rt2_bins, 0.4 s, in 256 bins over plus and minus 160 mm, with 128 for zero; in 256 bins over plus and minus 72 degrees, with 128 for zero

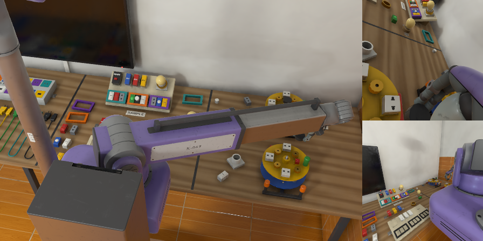R 476 -558 159, 1 -1 -100, 60 80 0, 30, tips 15 23 122, 23 68 123, 6 69 123, -8 28 65, -17 31 56. Base. Camera -623 -305 1312, 68 13 -72, 19 -98 0

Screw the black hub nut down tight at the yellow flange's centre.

0 84 150 126 128 128 180 213 128 128 128 128 128 128 128 128 128 128 128 128 128 128 128 128 128 128
